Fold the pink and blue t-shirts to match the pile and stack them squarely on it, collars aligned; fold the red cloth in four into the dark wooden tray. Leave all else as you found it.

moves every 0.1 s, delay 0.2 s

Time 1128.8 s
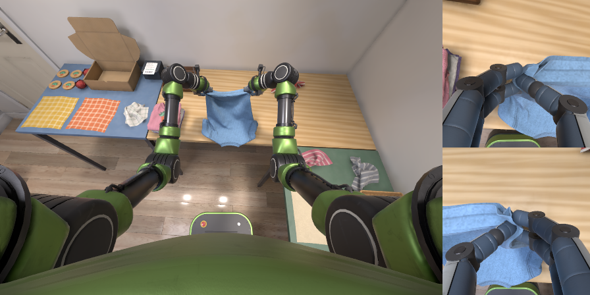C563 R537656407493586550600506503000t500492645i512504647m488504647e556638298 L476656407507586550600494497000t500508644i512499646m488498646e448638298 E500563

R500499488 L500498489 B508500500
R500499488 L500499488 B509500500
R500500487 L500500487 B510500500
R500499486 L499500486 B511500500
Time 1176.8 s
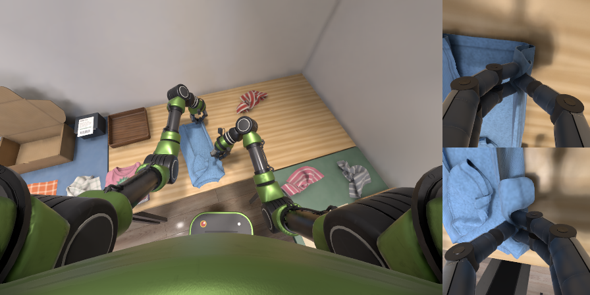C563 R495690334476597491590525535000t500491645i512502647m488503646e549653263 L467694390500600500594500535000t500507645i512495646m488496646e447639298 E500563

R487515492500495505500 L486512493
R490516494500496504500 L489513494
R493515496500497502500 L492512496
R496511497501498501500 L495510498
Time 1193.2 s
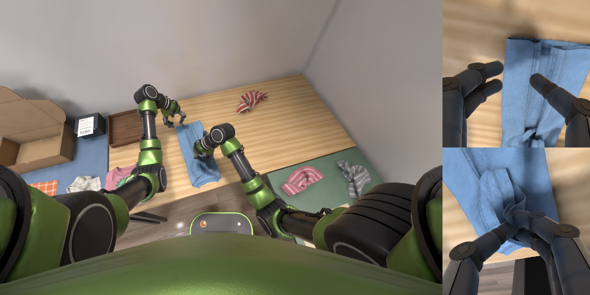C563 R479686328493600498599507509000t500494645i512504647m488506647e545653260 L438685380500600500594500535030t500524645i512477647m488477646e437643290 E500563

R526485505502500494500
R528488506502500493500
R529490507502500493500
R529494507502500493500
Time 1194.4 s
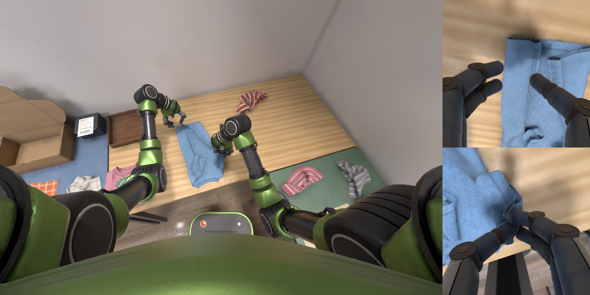C563 R504681335513599505599487509000t500494645i512504647m488505647e548653260 L438685380500600500594500535030t500524645i512477647m488477646e436643290 E500563

R505505500
hold
hold
hold
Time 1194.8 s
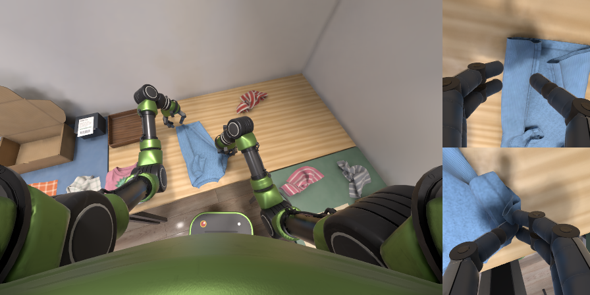C563 R508685336516598506598483509000t500494645i512504647m488505647e549654259 L438685380500600500594500535030t500524645i512477647m488477646e436643290 E500563

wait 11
R500499499500500501500
R497497498500500502500
R492494498499500503500
R486491496498500505500
R481489495497500507500
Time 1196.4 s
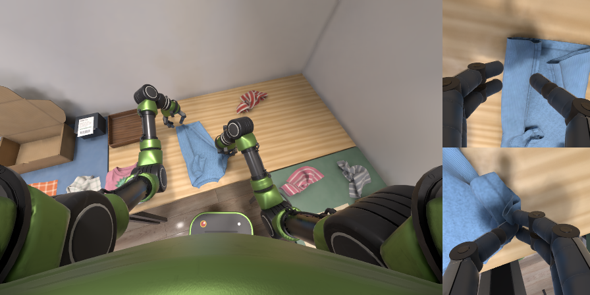C563 R508685336516599506598484509000t500494645i512504647m488505647e549654259 L438685380500600500594500535030t500524645i512477647m488477646e436643290 E500563

R478491494497500509500
R476493493497500509500
R475497493497500510500
R474500493497500510500
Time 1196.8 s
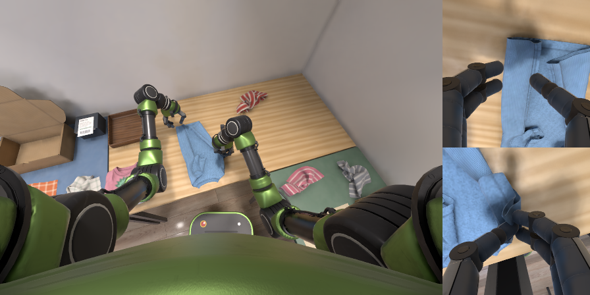C563 R502682335509599504599490509000t500494645i512504647m488505647e548653260 L438685380500600500594500535030t500524645i512477647m488477646e436643290 E500563

R474504493496500510500
R475507493496500511500
R476509493496500511500
R478510493497500511500
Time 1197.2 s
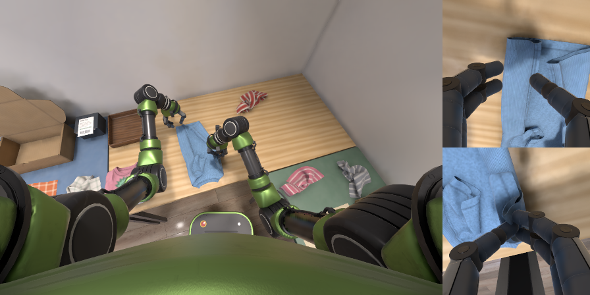C563 R494682333499600500600501509000t500494645i512504647m488505647e547653261 L438685380500600500594500535030t500524645i512477647m488477646e436643290 E500563

R480513493497500510500
R482515493497500510500
R483519493496500510500
R484520493496500510500
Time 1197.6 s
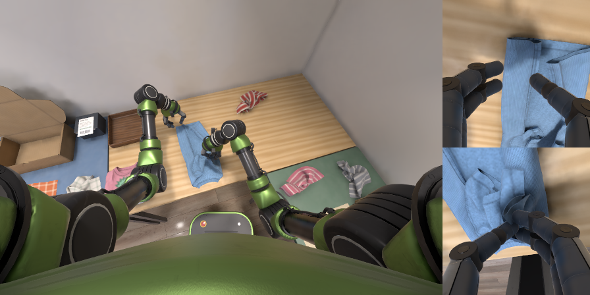C563 R486685331487599496599513509000t500494645i512504647m488505647e548653260 L438685380500600500594500535030t500524645i512477647m488477646e436643290 E500563

R487519493497500508500
R490516494498500507500
R494510496
hold
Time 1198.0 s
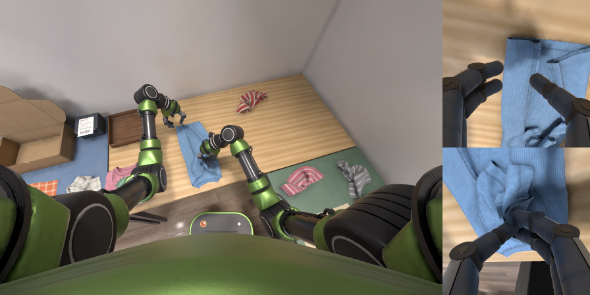C563 R480692329477597491597523508000t500494645i512504647m488505647e548654259 L438685380500600500594500535030t500524645i512477647m488477646e436643290 E500563

hold
hold
hold
hold
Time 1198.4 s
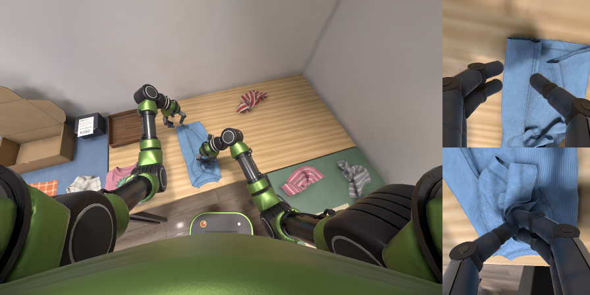C563 R478694328474596491596527508000t500494645i512504647m488505647e549654258 L438685380500600500594500535030t500524645i512477647m488477646e436643290 E500563

hold
R498500499
R496501499500500501500
R491502498
R488502498499500502500
R486502497
R486502497499501502500
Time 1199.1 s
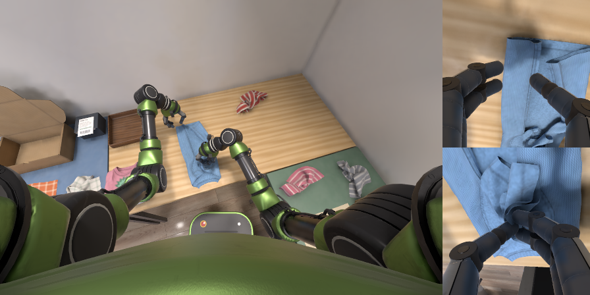C563 R477695328473596490596527508000t500494645i512504647m488505647e548654258 L438685380500600500594500535030t500524645i512477647m488477646e436643290 E500563

R488502497
R490501498
R494501499500500501500
hold
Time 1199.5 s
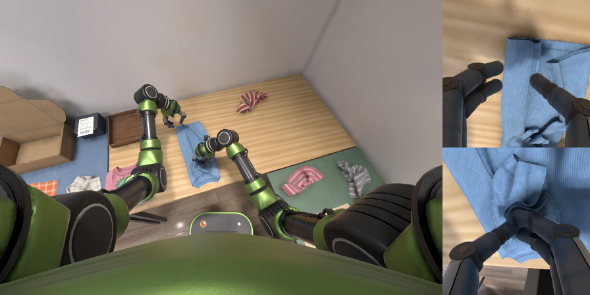C563 R473695327472595489595529507000t500494645i512504647m488505647e547654259 L438685380500600500594500535030t500524645i512477647m488477646e437643290 E500563

R500500499
hold
hold
R503495499501500499500
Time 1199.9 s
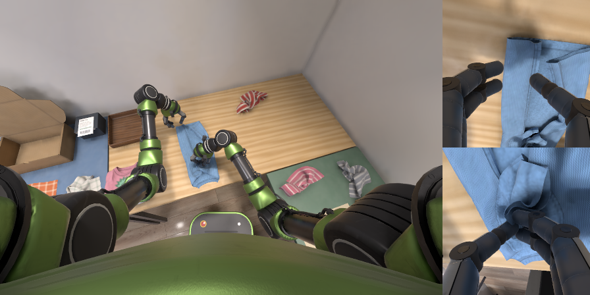C563 R471696327471595489595530507000t500494645i512504647m488505647e547653259 L438685380500600500594500535030t500524645i512477647m488477646e437643290 E500563

R506490500501500497500
R510482501502500494500
R514477502503500492500
R517475503503500491500
R519476503504500491500
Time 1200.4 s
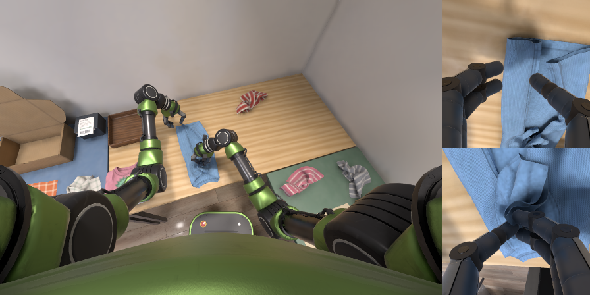C563 R473693327473596490596527508000t500494645i512504647m488505647e547653259 L438685380500600500594500535030t500524645i512477647m488477646e437643290 E500563

R520477504503500490500
R521479504504500490500
R523480504504501490500
R525481504504500489500
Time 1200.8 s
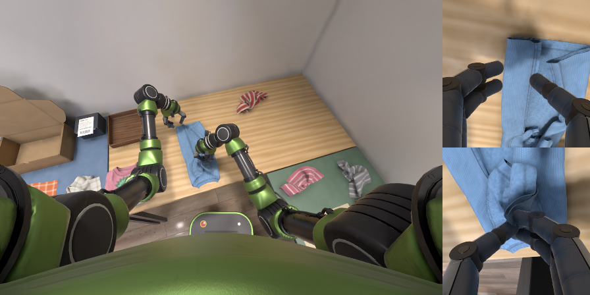C563 R478686329483598494598517509000t500494645i512504647m488505647e547653260 L438685380500600500594500535030t500524645i512477647m488477646e437643290 E500563

R527483505504500489500
R528486505503500489500
R528491506503500490500
R527496506503500491500
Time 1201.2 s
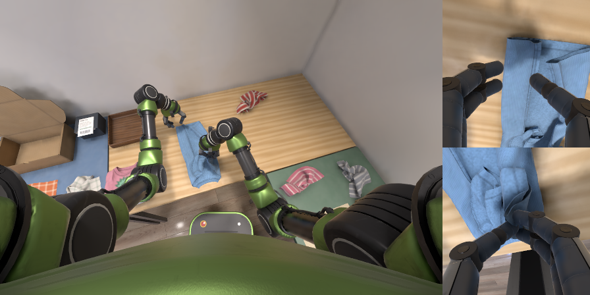C563 R486680331494600499599506509000t500494645i512504647m488505647e546653261 L438685380500600500594500535030t500524645i512477647m488477646e436643290 E500563

R527501506503500493500
R527506506502500494500
R527511506502500494500
R527514506502500494500
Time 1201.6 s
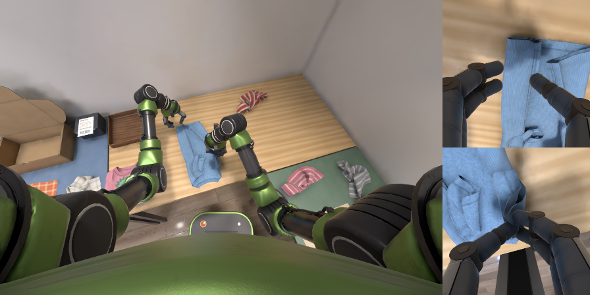C563 R495678333504600502600495509000t500494645i512504647m488505647e547653262 L438685380500600500594500535030t500524645i512477647m488477646e437643290 E500563

R523515505502500495500
R518514504501500496500
R512509502
R506505501501500498500
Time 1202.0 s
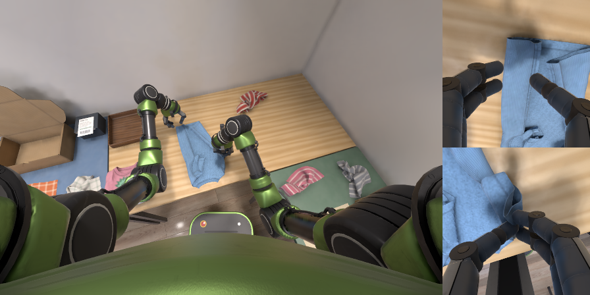C563 R503682335510599504599489509000t500494645i512504647m488505647e548653260 L438685380500600500594500535030t500524645i512477647m488477646e436643290 E500563

hold
hold
hold
hold
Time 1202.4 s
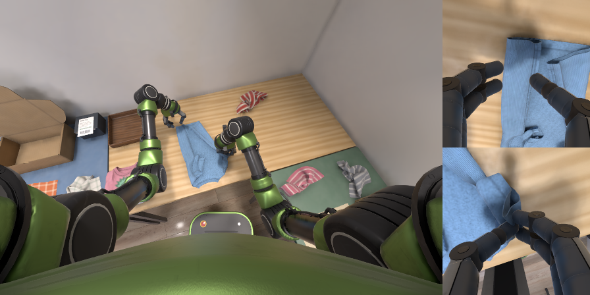C563 R506685336513599505599487509000t500494645i512504646m488505647e549654259 L438685380500600500594500535030t500524645i512477647m488477646e436643290 E500563

hold
R496497498499500502500
R491495496499500504500
R484493495498500506500
R478494493497500508500
R475497492496500510500
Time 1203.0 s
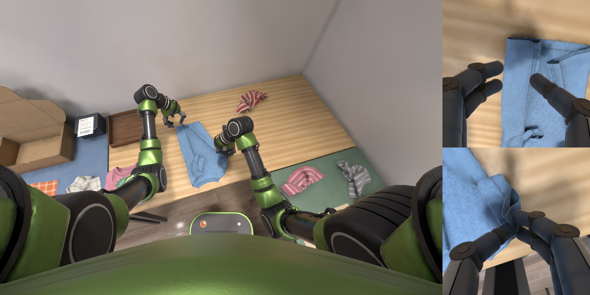C563 R505684336512599504599488509000t500494645i512504647m488505647e549654259 L438685380500600500594500535030t500524645i512477647m488477646e436643290 E500563

R474502492495500512500
R475508492495500514500
R476513492495500514500
R479517493495500515500
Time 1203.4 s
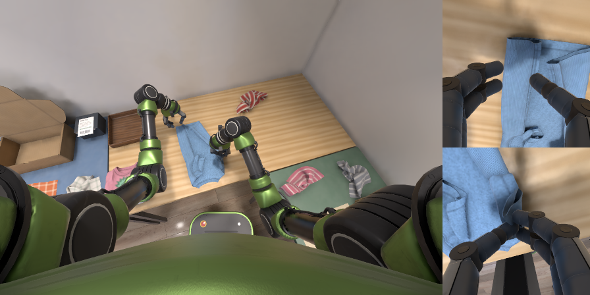C563 R498683334502600500600498509000t500494645i512504647m488505647e548653260 L438685380500600500594500535030t500524645i512477647m488477646e437643290 E500563

R481519493495500515500
R485519495496500513500t500529481
R489516495497501510500
R494510497498501506500
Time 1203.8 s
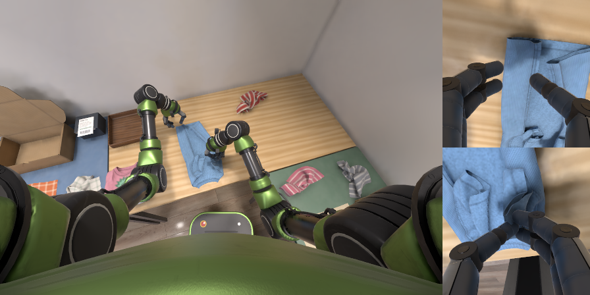C563 R490688332486599495599514509000t500494645i512504647m488505647e549654259 L438685380500600500594500535030t500524645i512477647m488477646e436643290 E500563

hold
R500501499500500502500
hold
hold
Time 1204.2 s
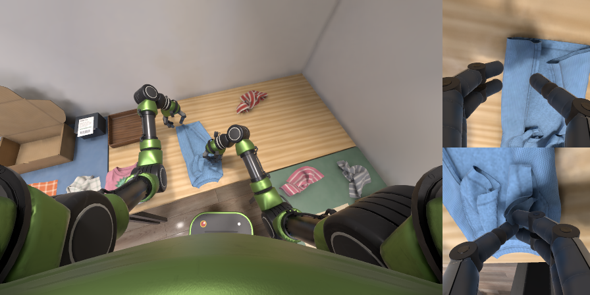C563 R487692331478597492597523507000t500494645i512504647m488505647e550654258 L438685380500600500594500535030t500524645i512477647m488477646e436643290 E500563

hold
R499500497
R497501495499500501500
R494503491499500502500
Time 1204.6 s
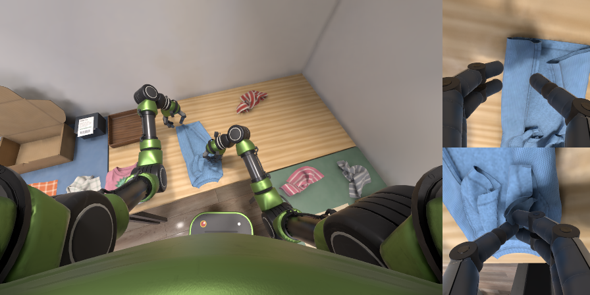C563 R487692331477597492597524508000t500494645i512504647m488505647e550654257 L438685380500600500594500535030t500524645i512477647m488477646e436643290 E500563

R492504488499499503500
R491505486499499504500
R491505486499499504500
R492504489499500503500
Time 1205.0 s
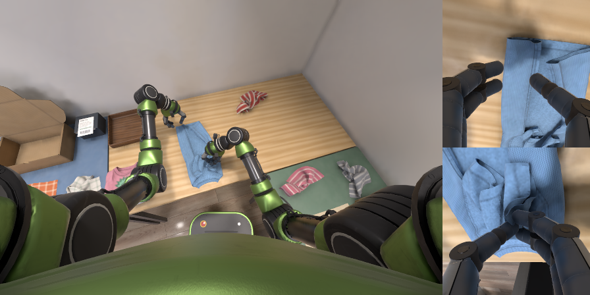C563 R485693328475596491596526508000t500494645i512504647m488505647e550654256 L438685380500600500594500535030t500524645i512477647m488477646e436643290 E500563

R494504491499500503500
hold
hold
hold
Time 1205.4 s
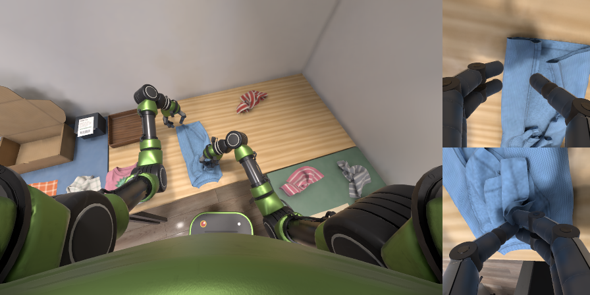C563 R482695325472595489595529508000t500494645i512504647m488505647e551654254 L438685380500600500594500535030t500524645i512477647m488477646e436643290 E500563

hold
Ri500477487m500475486
Rt500518488i500487492m500486491
R500500499t500495498i500508499m500506498
Rt500480500i500516499m500521499
R499499500t500475501i500524500m500523500
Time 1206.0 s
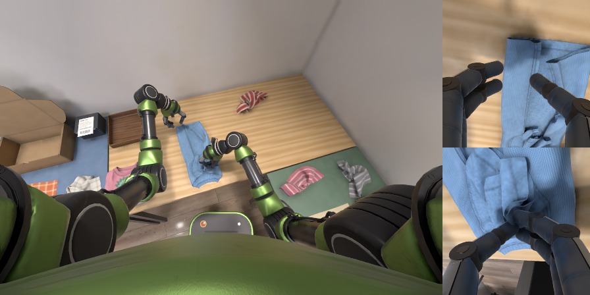C563 R482695324471595489595530508000t500494645i512505646m488506647e551654253 L438685380500600500594500535030t500524645i512477647m488477646e436643290 E500563

R499498501501500499500t500479502i500521501
R499497502t500491501i500512501m500509501
R498495503501500498500i500504500m500502500
R497493503501500497500
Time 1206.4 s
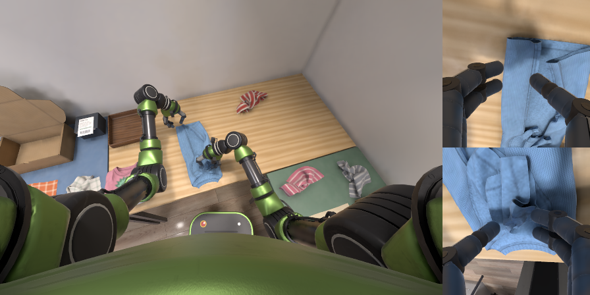C563 R481695325471595489595530508039t500471645i512527646m488527646e551654254 L438685380500600500594500535030t500524645i512477647m488477646e436643290 E500563

R497490503502501495500
R499487502502501493500
R501483501502503492500
R505480499502505491500
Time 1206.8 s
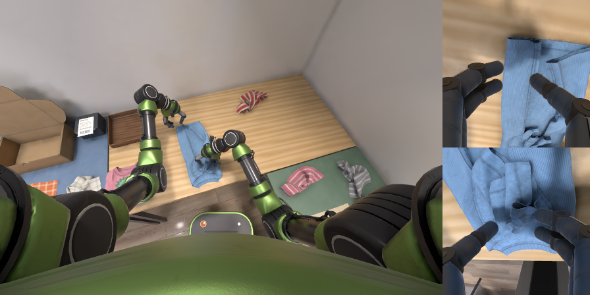C563 R481693326475596491596526508041t500470646i512528646m488528646e550654255 L438685380500600500594500535030t500524645i512477647m488477646e436643290 E500563

R510479496502509491500
R515479494502513491500
R519481492501516491500
R521483491501518491500
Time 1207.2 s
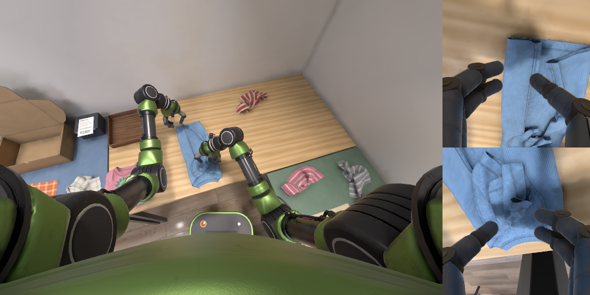C563 R482687326484599494599516502041t500470646i512528646m488528646e549654256 L438685380500600500594500535030t500524645i512477647m488477646e437643290 E500563

R521487491500518492500
R515491493500513495500
R509495496
hold
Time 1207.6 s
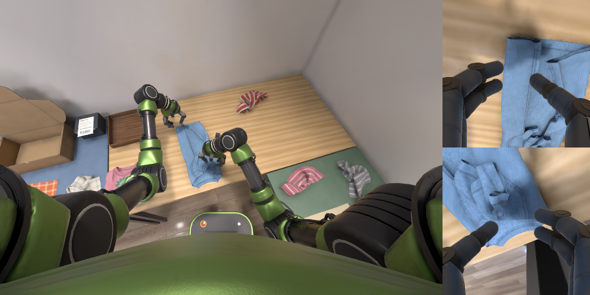C563 R489682324492600497598507483041t500470646i512528646m488528646e551655251 L438685380500600500594500535030t500524645i512477647m488477646e436643290 E500563

hold
hold
R501500499 L501498491500498500500t500504500i500495500m500496500
R502500498501501499500 L502496481500496500500t500505500m500495500
R504501497501502499500 L504494467500493500500
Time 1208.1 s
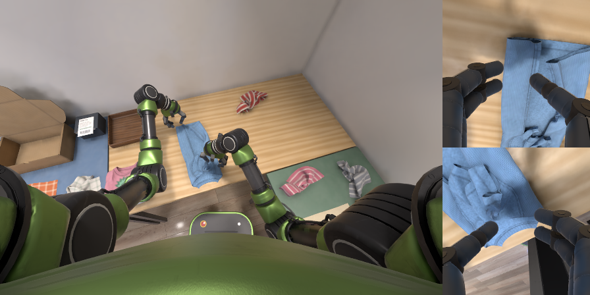C563 R490681323494600497598506479041t500470646i512528646m488528646e552655250 L438685380500600500594500535030t500524645i512477647m488477646e436643290 E500563

R506501496 L506493456500491500500
R506502496501503499500 L507493449500490500500i500499500
R507502495500503499500 L508494447500489500500
R506503495500503498500 L509495447500489500500
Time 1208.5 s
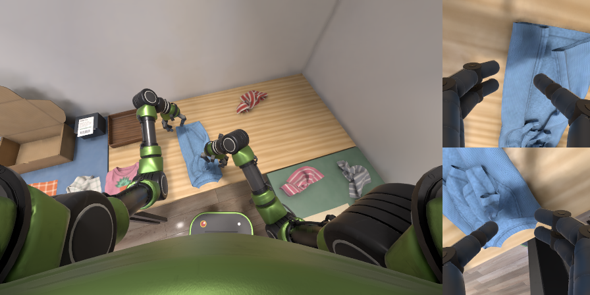C563 R491682323494600498597505478041t500470646i512528646m488528646e553655249 L439683372500600500592500540039t500529646i512473647m488473647e438647282 E500563

R506503495500503498500 L511496448499488500500
R505503495501503498500 L513498448499488500500
R505503495501503499500 L514499448499487500500
R505504494501503499500 L516500448500487500500
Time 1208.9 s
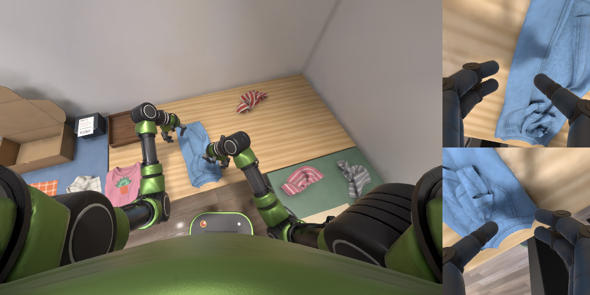C563 R493683322496600498597503475041t500470646i512528646m488528646e554655247 L442682356500600501586500551039t500529646i512472647m488472647e441653265 E500563

R505504494500503499500 L517501448500486500500
R505504494500504499500 L518503448500486500500
R504505494 L519505448500485500500
R504506494500504500500 L519507449500485500500
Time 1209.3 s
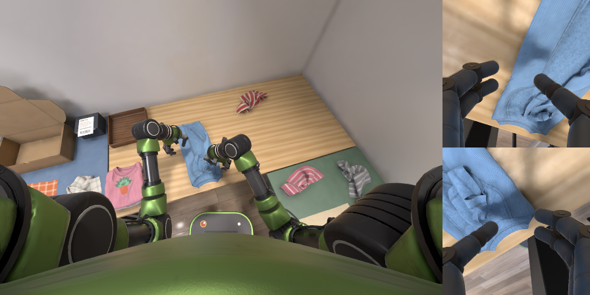C563 R495684320497600499596502471041t500470646i512528646m488528646e555655245 L447682340500600500578500563039t500529646i512472647m488472647e444655247 E500563

R504507493501504500500 L520508450500485500500
R505507493501504499500 L520509451500486500500
R505509493501503499500 L520511453500486500500
R504513493500503499500 L520516455500486500500
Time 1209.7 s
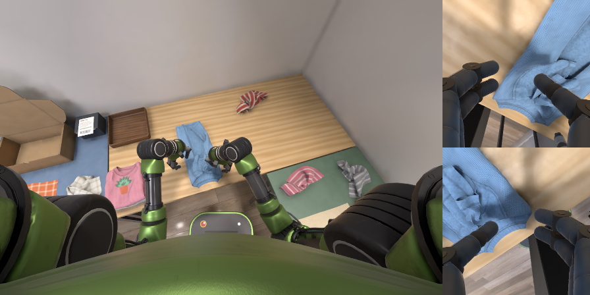C563 R496686319498600499595502467041t500470646i512528646m488528646e557655242 L453684324500600500566500575039t500529646i512472647m488472647e445653227 E500563

R504517493500504499500 L520521459500486500500
R503518493 L517522466500488500500
R503516494501503499500 L513520474500490499500
R502511496 L508514484
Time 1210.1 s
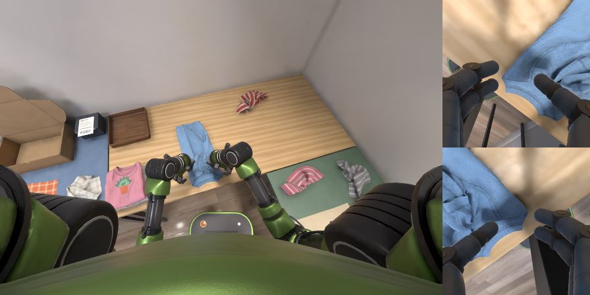C563 R497690317499600500593501464041t500470646i512528646m488528646e559655240 L459688309500600500553500585039t500529646i512472647m488472647e439648210 E500563

R501506498
hold
hold
hold
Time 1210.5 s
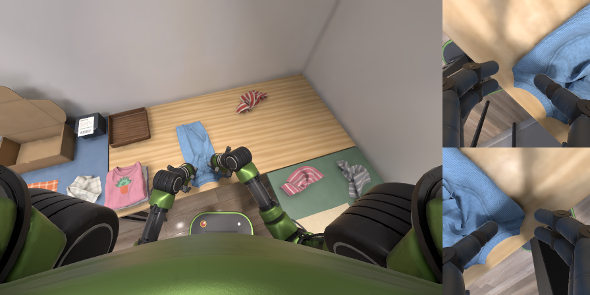C563 R498694316500600501592500462041t500470646i512528646m488528646e560654237 L463694303500600500546500589039t500529646i512472647m488472647e433644204 E500563

hold
hold
hold
L501500500
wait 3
R500504500 L500504500
R500508501 L500508501500500501500
R500512501 L501512501
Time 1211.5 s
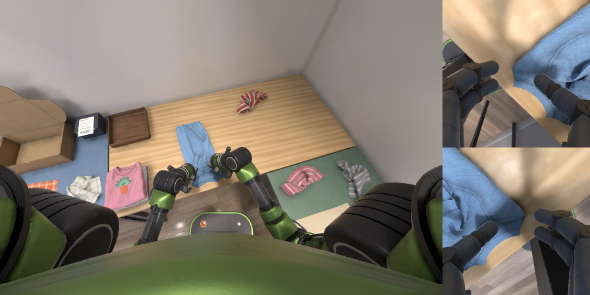C563 R498694316500600501592500461041t500470646i512528646m488528646e560654237 L463694303501600500546500589039t500529646i512472647m488472647e433644204 E500563

R500513501 L501513501
R500513501499500500500 L501513501
R500512501 L500512502
R500509501 L500509501
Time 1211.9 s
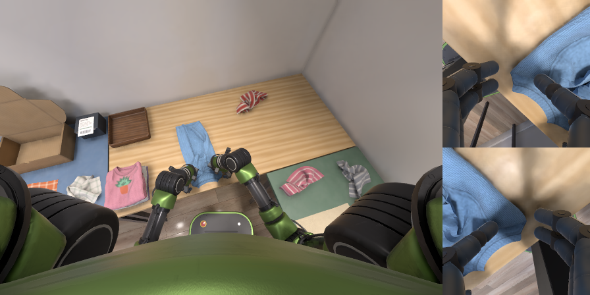C563 R498698316500600500592500461041t500470646i512528646m488528646e560654237 L463698303500600500545500589039t500529646i512472647m488472647e433644204 E500563

hold
L501502499500499500500
R500500499
hold
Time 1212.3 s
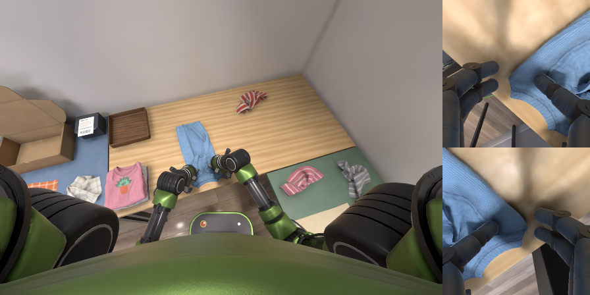C563 R498701316500600500592500461041t500470646i512528646m488528646e560654237 L463700304500600500546500589039t500529646i512472647m488472647e433645205 E500563

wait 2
L500500500
R500501499 L500502500
R500502499 L500503500
L500503499
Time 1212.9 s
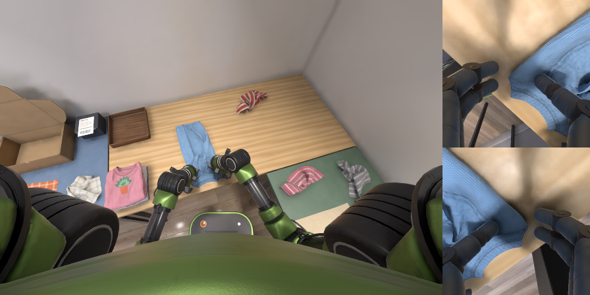C563 R498701316500600500592500461041t500470646i512528646m488528646e560654237 L463701304500600500545500589039t500529645i512472647m488472647e433645205 E500563

L500503499
R500501500 L500503499
L500504500
R501502500 L500504500
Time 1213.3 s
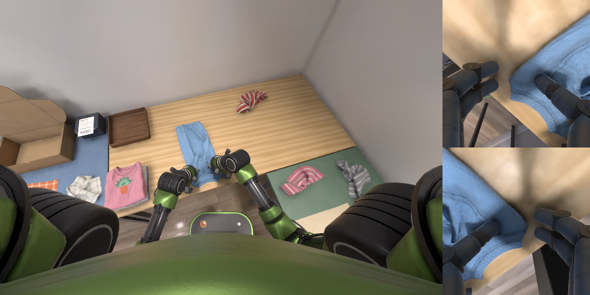C563 R498701316500600500592500462041t500470646i512528646m488528646e560654237 L463702304500600500545500589039t500529645i512472647m488472647e433645205 E500563

hold
L500503499
R500501500
R500502500 Lt500502501
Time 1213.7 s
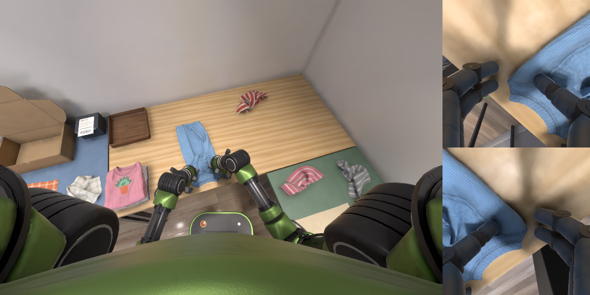C563 R498702316500600500592500462041t500470646i512528646m488528646e560654237 L463702304500600500545500589039t500528645i512472647m488472647e433645205 E500563

hold
hold
Rt500501499
Lt500502501
Rt500501500
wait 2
R500501500 Lt500503501
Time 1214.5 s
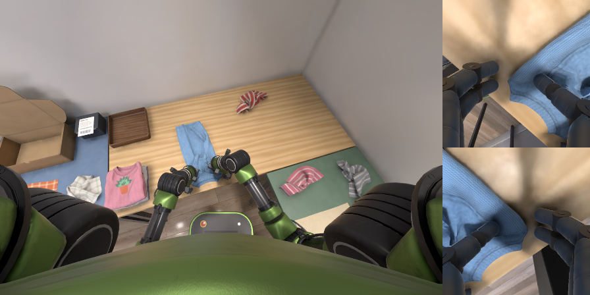C563 R498702316500600500592500461040t500471645i512528646m488528646e560654237 L463702304500600501545499589039t500529645i512472647m488472647e433645205 E500563

R500502500
hold
hold
R500502499
Rt500499500
hold
R501502500500500499500 Lt500503501
hold
Rt500499501
R500503500
Lt500503501
hold
R501503499
Rt500498501
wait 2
R500503500t500505500i500496500m500496500 Lt500496500i500505500m500505500
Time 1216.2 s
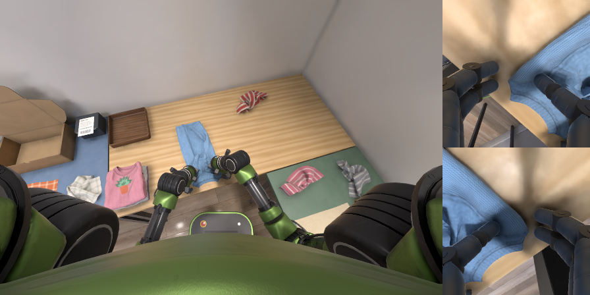C563 R498702317499600500592501461039t500472645i512528646m488528646e560654237 L463702304500600501545499589039t500529646i512472647m488472647e433645205 E500563

L501502501t500495500
R499502501t500505500m500496500 L501502502t500495500i500505500m500505500
R499502500t500505500i500496500m500496500 L501502502t500495500i500505500m500505500
R498502500t500505500i500496500m500496500 L501503501t500495500i500505500m500505500
R498503500t500505500m500496500 L501503501t500495500i500505500m500505500
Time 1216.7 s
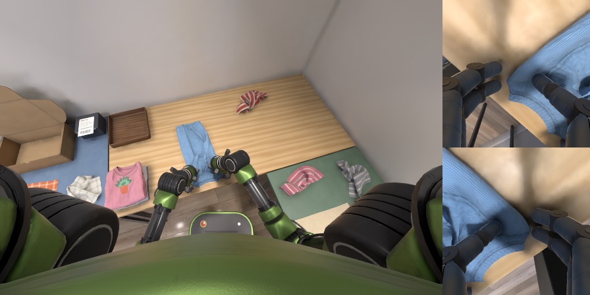C563 R497702317499600500592501461033t500475645i512525646m488525646e560654237 L464702304500600501545499589032t500526646i512477647m488476647e433645205 E500563

R498503500t500505500i500496500m500496500 L501503501t500495500i500505500m500505500
R498502501t500505500i500496500m500496500 L501502501t500495500i500505500m500505500
R498502500t500505500m500496500 L501503501t500495500i500505500m500505500
R498503500t500505500i500496500m500496500 L501503502t500495500i500505500m500505500
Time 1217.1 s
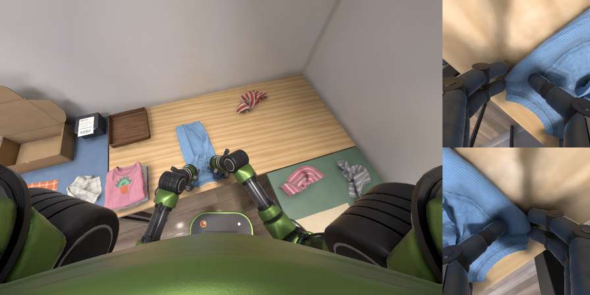C563 R496702317500600500592501461024t500479645i512521646m488520646e560654238 L464702305500600501545499589022t500521645i512482647m488482647e433645206 E500563

R498503500t500505500i500496500m500496500 L502503502t500495500i500505500m500505500
R499503501t500505500m500496500 Lt500495500i500505500m500505500
R499503500t500505500i500496500m500496500 L501503501t500495500i500505500m500505500
R499503500t500505500i500496500m500496500 L501503501t500495500i500506500m500505500
